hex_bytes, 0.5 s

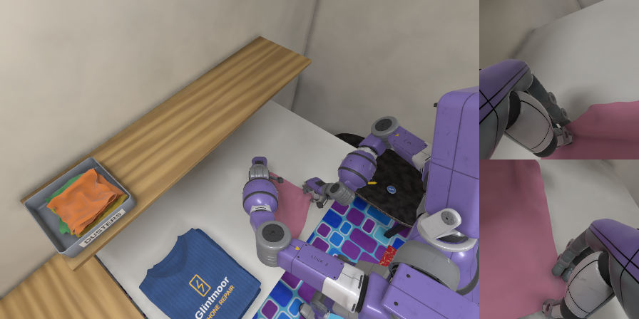R 311 1031 495, -3 100 -2, -39 1 92, 31, tips 15 23 124, 21 69 125, 4 70 125, -13 70 122. L 100 982 584, 4 99 10, -5 11 -99, 0, tips 16 -35 124, 21 -48 125, 4 -46 125, -12 -47 121. Base. Camera 1826, 0 83 56, 100 0 0

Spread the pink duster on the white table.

800801813800800800C4B7FF82F8097FF7C780A8017BE8048007B3801800800800800800800FFF800800800800800800800800800800800800800800800
